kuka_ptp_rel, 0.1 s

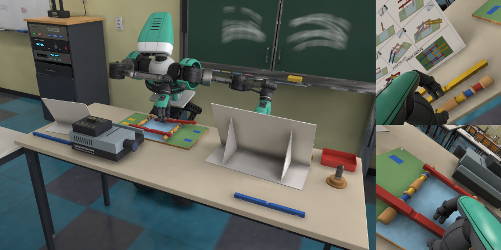R joints 116 -12 -92 93 59 -86 102, 426 242 22, -1 12 -99, 99 12 0, 36, tips 15 21 125, 24 72 126, 6 72 125, -10 40 66, -21 39 59. L joints 127 118 -88 77 99 -76 -38, 312 725 53, 0 1 -100, -100 -8 0, 28, tips 15 -25 124, 24 -68 125, 6 -68 125, -10 -40 66, -21 -39 60. Torso joints 110. Base. Camera 1723 1121 715, -79 -45 -42, -50 86 2

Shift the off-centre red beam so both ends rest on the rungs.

R: PTP_REL {A1 0.03, A2 -0.06, A3 0.05, A4 -0.13, A5 0.04, A6 -0.01, A7 -0.08}
R: GRIP(27.2)
R: SET_thumb({thumb_x -0.1, thumb_y 6.0, thumb_z 0.0})
R: SET_index({index_x 0.0, index_y -7.1, index_z 0.0})
R: SET_middle({middle_x 0.0, middle_y -5.0, middle_z 0.0})
L: PTP_REL {A1 0.13, A2 0.09, A3 -1.52, A4 0.08, A5 0.31, A6 1.36, A7 -0.23}
L: GRIP(30.8)
L: SET_thumb({thumb_x -0.1, thumb_y 1.8, thumb_z 0.0})
L: SET_index({index_x 0.1, index_y -2.1, index_z 0.0})
L: SET_middle({middle_x 0.0, middle_y -2.3, middle_z 0.0})
